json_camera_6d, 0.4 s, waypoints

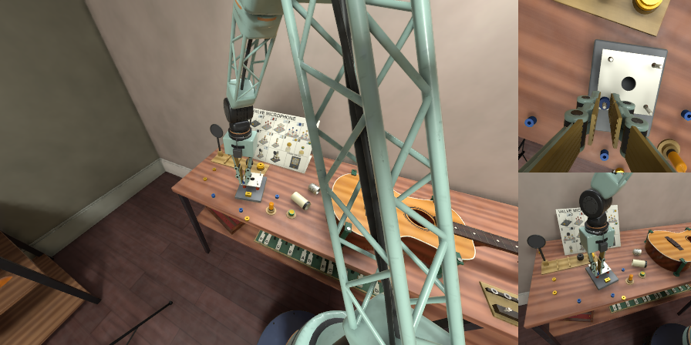R -73 30 828, 0 74 67, 98 14 -15, 15. Base. Head -5 42. Camera 653, 0 -74 -67
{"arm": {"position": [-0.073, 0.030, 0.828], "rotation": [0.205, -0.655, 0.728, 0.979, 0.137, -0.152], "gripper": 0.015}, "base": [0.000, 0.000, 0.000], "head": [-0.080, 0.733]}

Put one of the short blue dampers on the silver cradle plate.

{"arm": {"position": [-0.073, 0.031, 0.829], "rotation": [0.205, -0.655, 0.728, 0.979, 0.137, -0.152], "gripper": 0.032}, "base": [0.000, 0.000, 0.000], "head": [-0.080, 0.733]}
